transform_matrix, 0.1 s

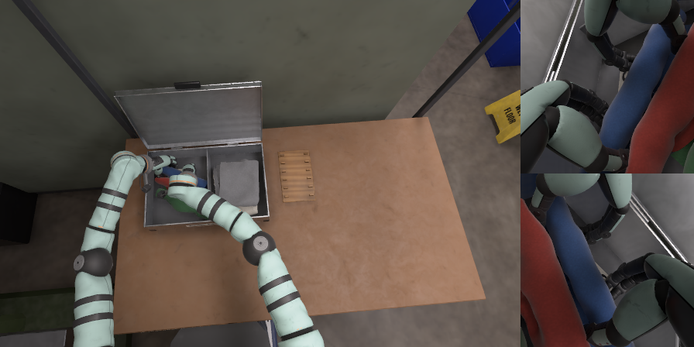R 665 76 871, -7 0 -100, 100 -3 -7, 41, tips 13 13 105, 18 66 105, 3 66 105. L 708 162 872, -4 5 -100, -64 77 6, 38, tips 13 -14 104, 18 -65 105, 3 -64 105. Base. Camera 296 -136 1891, 34 -3 -94, -9 -100 0
right matrix: 0.034 0.997 -0.066 0.665 0.999 -0.034 0.005 0.076 0.003 -0.066 -0.998 0.871; gripper: 0.041; thumb: 0.013 0.013 0.105; index: 0.018 0.066 0.105; middle: 0.003 0.066 0.105
left matrix: -0.768 -0.640 -0.037 0.708 -0.641 0.766 0.052 0.162 -0.004 0.064 -0.998 0.872; gripper: 0.038; thumb: 0.013 -0.014 0.104; index: 0.018 -0.065 0.105; middle: 0.003 -0.064 0.105
base: 0.000 0.000 0.000

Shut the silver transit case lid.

right matrix: 0.034 0.997 -0.066 0.665 0.999 -0.034 0.005 0.076 0.003 -0.066 -0.998 0.875; thumb: 0.013 0.012 0.104
left matrix: -0.768 -0.640 -0.037 0.707 -0.641 0.766 0.051 0.162 -0.004 0.063 -0.998 0.876; thumb: 0.012 -0.014 0.104; index: 0.018 -0.066 0.105; middle: 0.003 -0.064 0.106
